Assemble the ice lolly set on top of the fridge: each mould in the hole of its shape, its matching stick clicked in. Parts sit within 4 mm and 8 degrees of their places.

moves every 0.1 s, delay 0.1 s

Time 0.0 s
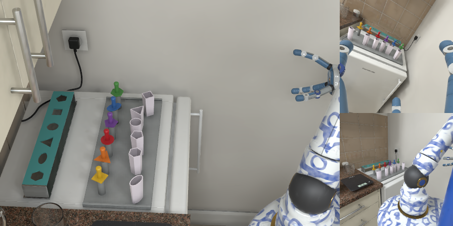C542 R587743548401511510510504599142t500418647i571541647m429541647e608684494

hold
Rt500506500i495497500m505497500
R500499500t500512500i490494500m510494500
Rt500511500i490494500m510494500
Rt500509499i491495499m509495499
Rt500506500i491495500m509495500
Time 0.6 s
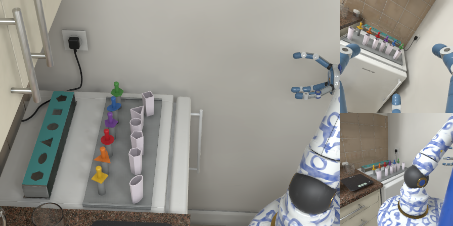C542 R587743548401511510510504599123t500430647i560535647m440535647e608684494

Rt500505500i490495500m510495500
Rt500506500i490494500m510494500
Rt500507500i490494500m510494500
Rt500508500i490494500m510494500
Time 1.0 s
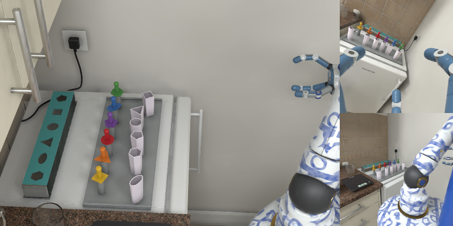C542 R587743548401511510510504599100t500438647i548528647m452528647e608684494

Rt500508500i490494500m510494500
Rt500508500i490494500m510494500
Rt500508500i490494500m510494500
Rt500508500i491495500m509495500
